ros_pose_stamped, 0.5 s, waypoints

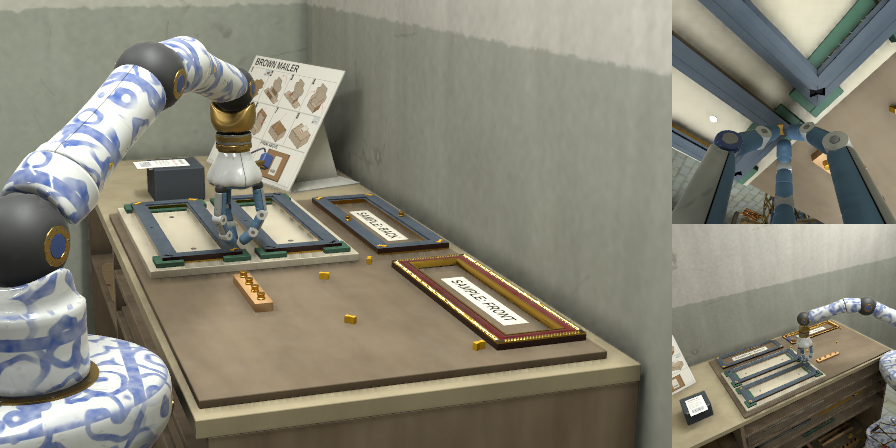R 416 509 66, 0 0 -100, 19 -98 0, 10, tips 0 -14 146, 11 6 146, -10 6 146. Base. Camera 47 -1295 554, 28 93 -25, 96 -29 0
pose: {position: {x: 0.4163, y: 0.5089, z: 0.0661}, orientation: {x: -0.995, y: -0.097, z: 0.000, w: 0.001}}
gripper: {position: 0.0098}
thumb: {thumb_x: 0.0000, thumb_y: -0.0139, thumb_z: 0.1461}
index: {index_x: 0.0113, index_y: 0.0062, index_z: 0.1458}
middle: {middle_x: -0.0102, middle_y: 0.0061, middle_z: 0.1457}
base: {forward: 0.0000, left: 0.0000, turn_left: 0.000}

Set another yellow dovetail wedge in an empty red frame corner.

pose: {position: {x: 0.4966, y: 0.3372, z: 0.0691}, orientation: {x: -1.000, y: -0.030, z: -0.003, w: 0.000}}
gripper: {position: 0.0162}
thumb: {thumb_x: 0.0000, thumb_y: -0.0159, thumb_z: 0.1463}
index: {index_x: 0.0143, index_y: 0.0082, index_z: 0.1468}
middle: {middle_x: -0.0140, middle_y: 0.0083, middle_z: 0.1462}
base: {forward: -0.0001, left: 0.0000, turn_left: 0.000}
